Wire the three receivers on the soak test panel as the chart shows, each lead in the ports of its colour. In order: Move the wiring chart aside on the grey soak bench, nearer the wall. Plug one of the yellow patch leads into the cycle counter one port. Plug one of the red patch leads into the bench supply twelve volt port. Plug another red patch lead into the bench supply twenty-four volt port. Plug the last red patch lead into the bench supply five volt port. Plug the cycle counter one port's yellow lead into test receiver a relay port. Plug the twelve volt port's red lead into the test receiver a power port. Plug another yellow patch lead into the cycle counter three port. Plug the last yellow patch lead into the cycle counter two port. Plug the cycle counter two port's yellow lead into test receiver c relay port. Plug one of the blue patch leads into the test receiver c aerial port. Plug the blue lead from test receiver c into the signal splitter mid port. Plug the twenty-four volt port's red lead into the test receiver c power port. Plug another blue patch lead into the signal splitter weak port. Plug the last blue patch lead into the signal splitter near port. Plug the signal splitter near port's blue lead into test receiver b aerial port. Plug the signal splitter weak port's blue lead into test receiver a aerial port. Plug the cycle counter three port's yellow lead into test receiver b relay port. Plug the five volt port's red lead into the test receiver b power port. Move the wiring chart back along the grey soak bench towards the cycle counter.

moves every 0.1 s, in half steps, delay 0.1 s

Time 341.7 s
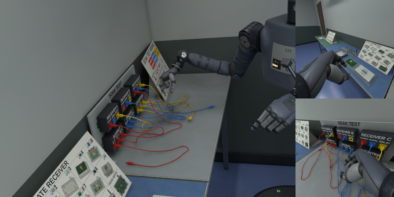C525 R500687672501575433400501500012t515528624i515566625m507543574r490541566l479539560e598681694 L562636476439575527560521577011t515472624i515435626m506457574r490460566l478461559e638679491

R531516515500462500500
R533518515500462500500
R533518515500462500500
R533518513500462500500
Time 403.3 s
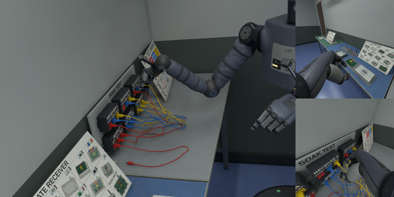C525 R465667654445583495484495599013t515527625i515567625m506544574r490540566l479539559e554681649 L562636476439575527560521577011t515472624i515435626m506457574r490460566l478461559e638679491

R524476461502464504500
R524478459502462504500e517510519
R524478459502462504500
R524476461502464504500
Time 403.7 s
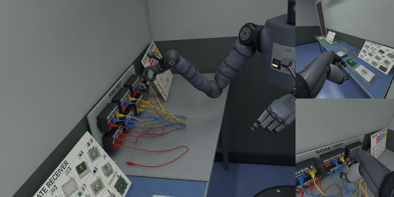C525 R471662645446582482458492590013t515527625i515567625m506544574r490540566l479539559e558684652 L562636476439575527560521577011t515472624i515435626m506457574r490460566l478461559e638679491

R522476461502464506500
R522476461500462506500
R524478461500462504500
R524478461500462504500
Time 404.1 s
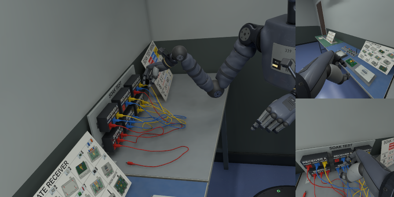C525 R476657636450580469435489576013t515527625i515567625m506544574r490540566l479539559e560685655 L562636476439575527560521577011t515472624i515435626m506457574r490460566l478461559e638679491

R522476461500462504500
R522476461500464504500
R522476461500464506500e498496512
R522478459498462506500
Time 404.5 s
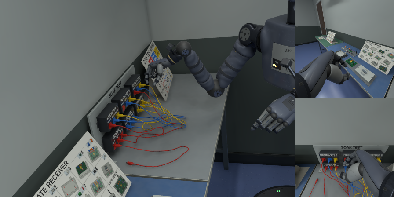C525 R481652627457579456418486555013t515527625i515567625m506544574r490540566l479539559e561685656 L562636476439575527560521577011t515472624i515435626m506457574r490460566l478461559e638679491

R522476459498462504500
R522476461498462504500
R520476461498462504500
R520478459498464504500
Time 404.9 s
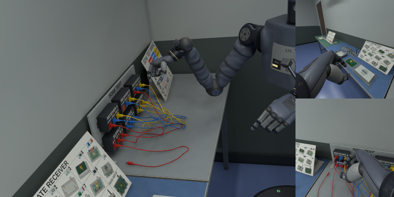C525 R486647618468577445406483530013t515527625i515567625m506544574r490540566l479539559e560684658 L562636476439575527560521577011t515472624i515435626m506457574r490460566l478461559e638679491

R522478459498464504500
R522476459496462504500
R522474457496464504500
R524474455498470504500
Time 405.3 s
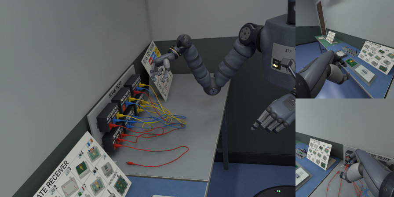C525 R492642609482576437402480504013t515527625i515567625m506544574r490540566l479539559e557682657 L562636476439575527560521577011t515472624i515435626m506457574r490460566l478461559e638679491

R528474451498482502500
R528476453
R517484469
R506492490
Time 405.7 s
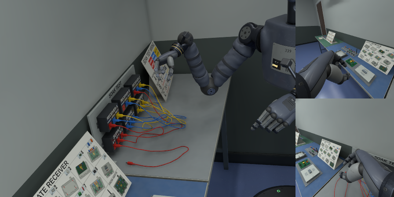C525 R497636599488575435402479494013t515527625i515567625m506544574r490540566l479539559e553680653 L562636476439575527560521577011t515472624i515435626m506457574r490460566l478461559e638679491

hold
hold
hold
hold
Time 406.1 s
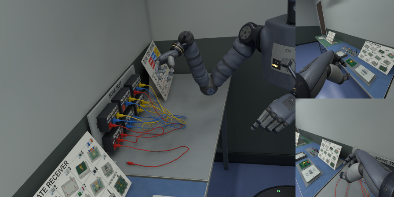C525 R497636599488575435402479494013t515527625i515567625m506544574r490540566l479539559e552679652 L562636476439575527560521577011t515472624i515435626m506457574r490460566l478461559e638679491

B500500498
B500500493
B500500484
B500500475
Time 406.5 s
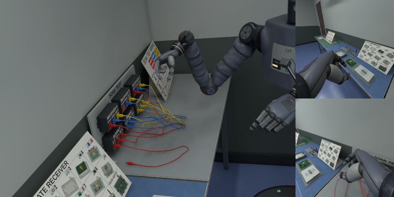C525 R498636600487575435402479495013t515527625i515567625m506544574r490540566l479539559e552679653 L561636477440575528561521576011t515472624i515435626m506457574r490460566l478461559e637679491

L498500502 B500500467
B500500459
R500500502 L498500502 B500500452
R501500504 B500500445
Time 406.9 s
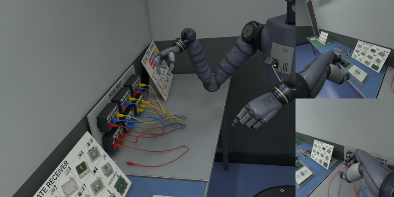C525 R498636616481575437402479505013t515527625i515567625m506544574r490540566l479539559e558679662 L548636487443575534569521570011t515472624i515435626m506457574r490460566l478461559e627679492

B500500439
L500498502 B500500433
B500500428
B500500424
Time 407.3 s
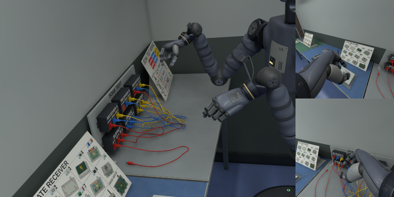C525 R503636640471575441404479521013t515527625i515567625m506544574r490540566l479539559e570679677 L531636505449575543579521558011t515472624i515435626m506457574r490460566l478461559e608679498

L501500502 B500500421
R501500502 B499500419
B499500417
B500500416
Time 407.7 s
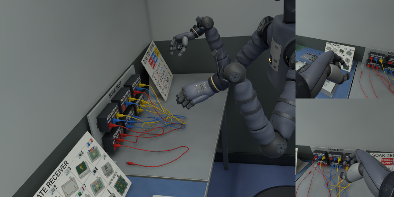C525 R516636673458575449412479542013t515527625i515567625m506544574r490540566l479539559e590679693 L512636535460575553590521538011t515472624i515435626m506457574r490460566l478461559e585679510

B500500415
B500500416
L500500500 B500500418
B500500422
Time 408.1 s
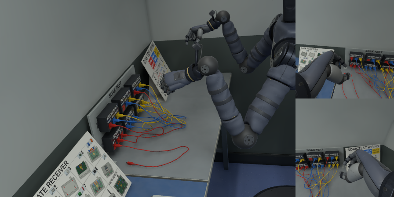C525 R542636707445575463427479565013t515527625i515567625m506544574r490540566l479539559e615679704 L499636575477575562597521511011t515472624i515435626m506457574r490460566l478461559e565679528

B500500425
B500500429
B500500434
B499500440
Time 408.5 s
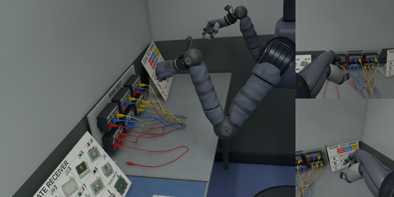C525 R568636727438575476443479580013t515527625i515567625m506544574r490540566l479539559e639679709 L498636608491575566597521490011t515472624i515435626m506457574r490460566l478461559e551679549

R499500497 B499500446
B500500453
L500498496 B500500461
B500500469
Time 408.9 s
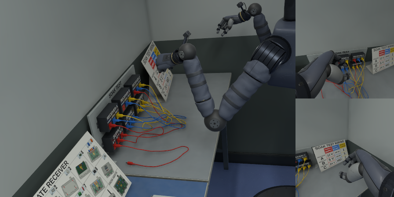C525 R588636738435575485456479587013t515527625i515567625m506544574r490540566l479539559e657679709 L501636631501575566594521475011t515472624i515435626m506457574r490460566l478461559e544679565

B500500477
R499498497 B500500485
R497498497 L499500497
hold
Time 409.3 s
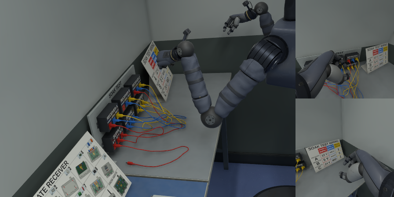C525 R597636741434575489462479590013t515527625i515567625m506544574r490540566l479539559e665679708 L503636640505575566593521469011t515472624i515435626m506457574r490460566l478461559e542679573

R498500499 L499502497
hold
hold
hold
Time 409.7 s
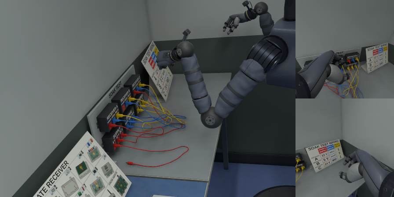C525 R596636741435575489462479590013t515527625i515567625m506544574r490540566l479539559e665679708 L503636639505575566593521469011t515472624i515435626m506457574r490460566l478461559e542679573

E506500
E526500
E557500
E591500
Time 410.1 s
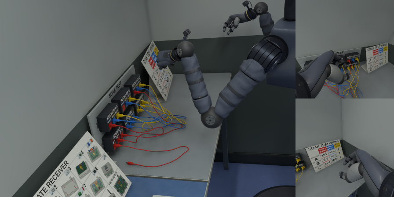C525 R596636741435575489462479590013t515527625i515567625m506544574r490540566l479539559e665679708 L503636639505575566593521469011t515472624i515435626m506457574r490460566l478461559e542679573

E620500
E637500
E642500
E633500
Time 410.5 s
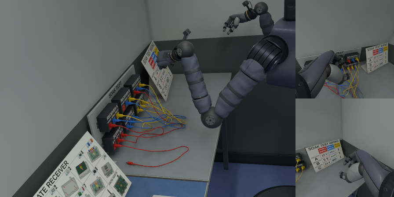C525 R596636741435575489462479590013t515527625i515567625m506544574r490540566l479539559e665679708 L503636639505575566593521469011t515472624i515435626m506457574r490460566l478461559e542679573

E611500
E577500
hold
hold
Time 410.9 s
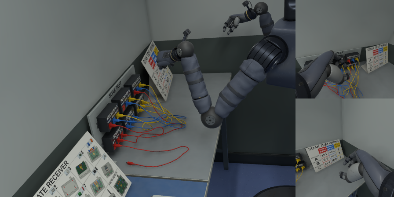C525 R596636741435575489462479590013t515527625i515567625m506544574r490540566l479539559e665679708 L503636639505575566593521469011t515472624i515435626m506457574r490460566l478461559e542679573

hold
hold
hold
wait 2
L490514482500496500500i500499500
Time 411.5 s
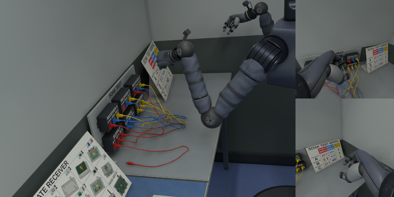C525 R596636741435575489462479590013t515527625i515567625m506544574r490540566l479539559e665679708 L503636639505575566593521469011t515472624i515435626m506457574r490460566l478461559e542679573

L478528464500490498500
L466542448499480496500
L459550437501470496500
L458554432501464496500
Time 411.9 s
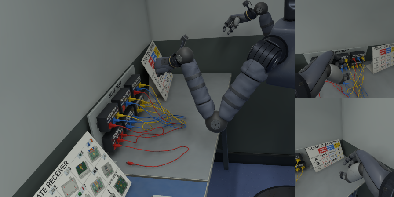C525 R596636741435575489461479590013t515527625i515567625m506544574r490540566l479539559e665679708 L497643631500575566596519479011t515472624i515434626m506457574r490460566l478461559e546682568

L458554432499462494500
L458554434499462494500
L456556434501462496500
L456556434501462496500
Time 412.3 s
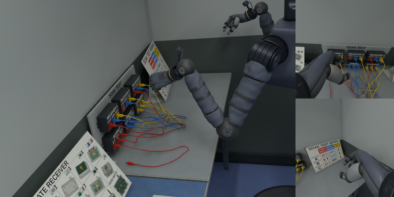C525 R596636741435575489461479590013t515527625i515567625m506544574r490540566l479539559e665679708 L487655616484575564599515506011t515472624i515434626m506457574r490460566l478461559e555689561

L458554434501462496500
L458554434501462496500
L456554434503462495500
L456556434503462495500
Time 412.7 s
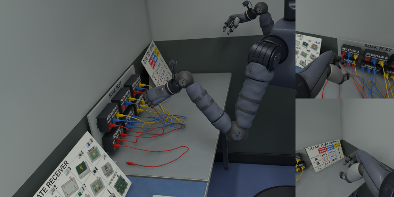C525 R596636741435575489462479590013t515527625i515567625m506544574r490540566l479539559e665679708 L477667602470575559594512533011t515472624i515434626m506457574r490460566l478461559e564693559

L456556434501462496500
L456556434503464495500
L457556436503462495500
L458560442503462497500
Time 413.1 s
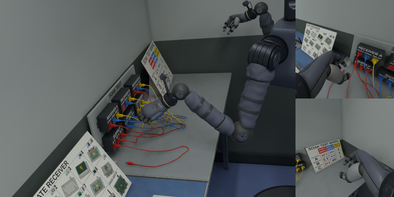C525 R596636741435575489462479590013t515527625i515567625m506544574r490540566l479539559e665679708 L468679587458575551582507557011t515472624i515434626m506457574r490460566l478461559e569695561

L459566448503462497500
L464578459503462497500e507504515
L469584472503462497500e507502503
L475590487504462499500e504500501
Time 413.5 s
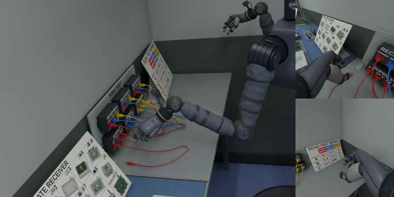C525 R596636741435575489462479590013t515527625i515567625m506544574r490540566l479539559e665679708 L459694576447575540563503578011t515472624i515434626m506457574r490460566l478461559e572696565

L482594500506464499500e499500506
L485588505504472499500e497500505
L487574507502482500500e496500509
L491556504
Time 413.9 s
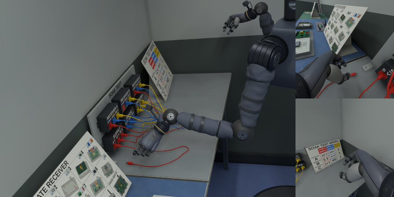C525 R596636741435575489462479590013t515527625i515567625m506544574r490540566l479539559e665679708 L455711575440574530545500589011t515472624i515434626m506457574r490460566l478461559e572696566

L495540503
L498520500
hold
L500502500
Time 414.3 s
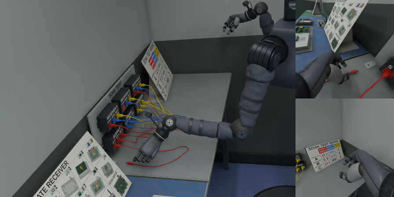C525 R596636741435575489462479590013t515527625i515567625m506544574r490540566l479539559e665679708 L453720576439574528542500591011t515472624i515434626m506457574r490460566l478461559e572696567

hold
L497502503
L483512508
L466526514500502500500
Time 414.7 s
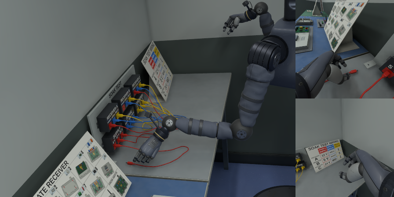C525 R596636741435575489462479590013t515527625i515567625m506544574r490540566l479539559e665679708 L453721576439574528542500591011t515472624i515434626m506457574r490460566l478461559e571696568

L465534516
L472536512500502500500
L483528508500502500500
L493516504
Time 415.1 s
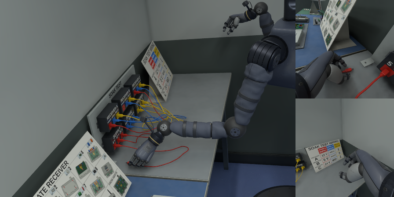C525 R596636741435575489462479590013t515527625i515567625m506544574r490540566l479539559e665679708 L446728579440574529543500590011t515472624i515434626m506457574r490460566l478461559e566694571

L498506500
hold
hold
L500504500t500497501i500505500
Lt500496500i500506500
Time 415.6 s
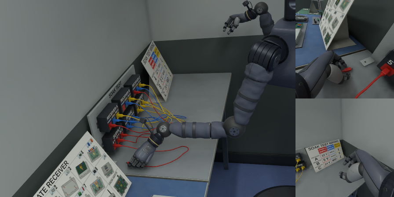C525 R596636741435575489462479590013t515527625i515567625m506544574r490540566l479539559e665679708 L446729579440574529543500590011t515472624i516435626m506457574r490460566l478461559e565694571

Lt499495500i500506500
Lt499494500i500506500
Lt499495500i501507500
Lt499495500i501507500
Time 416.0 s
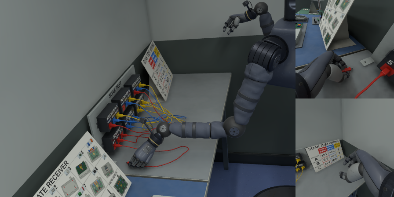C525 R596636741435575489462479590013t515527625i515567625m506544574r490540566l479539559e665679708 L446729579439574529543500590004t516467625i516440626m506457574r490460566l478461559e565694571

Lt499497499i500505499
Lt500488496i502512495m500500499r500499499l501500499
Lt501480492i504521491m500500497r500500497l501500497
Lt502473489i505525488
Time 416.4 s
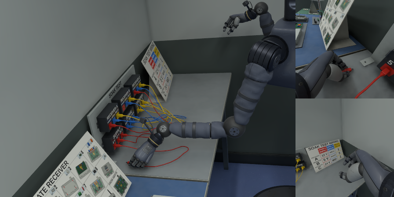C525 R596636741435575489462479590013t515527625i515567625m506544574r490540566l479539559e665679708 L446729579439574529543500590001t516466625i516444627m506457574r490460565l479461559e565694571

Li504524488m500500497r500500497
Li503525488m500500497r500500497l500500498
Lm500500497l500500498
Lm500500497r500500497l500499498
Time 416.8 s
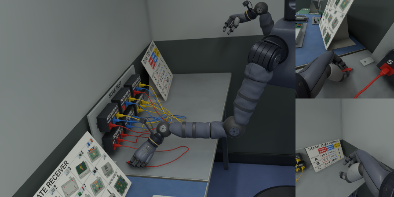C525 R596636741435575489462479590013t515527625i515567625m506544574r490540566l479539559e665679708 L446729580440574529544500590000t516465625i516444626m506456569r491460561l479460556e565694571

Lm500500497r500500497l501499498
L502502498
L507488496m500500497r499499498l500499498
L517468494t501478491i503522490m500500497
